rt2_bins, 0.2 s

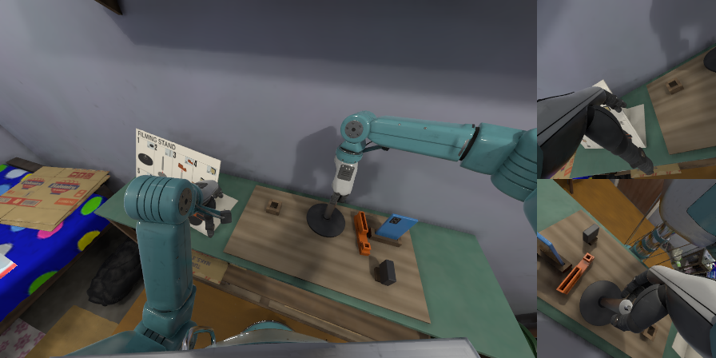R 487 -242 194, 39 -16 -91, -83 36 -42, 35, tips 15 22 125, 21 72 126, 4 72 125. L 392 130 236, 0 0 -100, -100 1 0, 96, tips 15 12 123, 21 -106 124, 4 -106 125. Base. Camera 124 -3 642, 69 -2 -73, -3 -100 0

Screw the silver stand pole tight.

0 128 127 128 128 128 207 160 128 128 128 128 128 128 128 128 128 128 128 128 128 128 128 0 128 128 128 128 128 128 128 128 128 128 128 128
